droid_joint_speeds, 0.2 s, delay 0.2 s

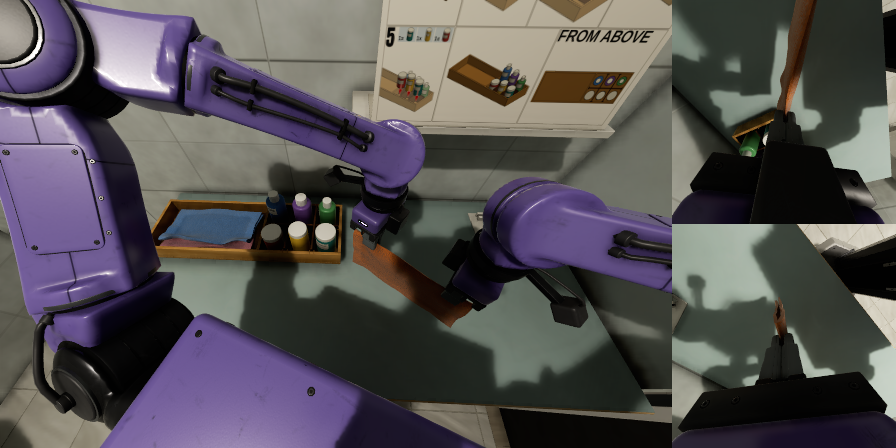R joints 137 43 67 133 -30 -93 34, 324 -108 994, 0 0 -100, -95 30 0, 4. L joints 146 23 55 118 -23 -79 -17, 376 54 993, 0 0 -100, -95 30 0, 5. Torso joints 684. Base. Head 22 54. Camera 118 27 1391, 54 22 -81, 38 -93 0

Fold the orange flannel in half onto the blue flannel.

[0.00, 0.01, 0.00, 0.00, 0.00, 0.00, 0.00, 0.97, 0.00, 0.00, 0.00, 0.00, 0.00, 0.00, 0.00, 0.96, 0.000, 0.000, 0.000, 0.63, 0.00, 0.00]
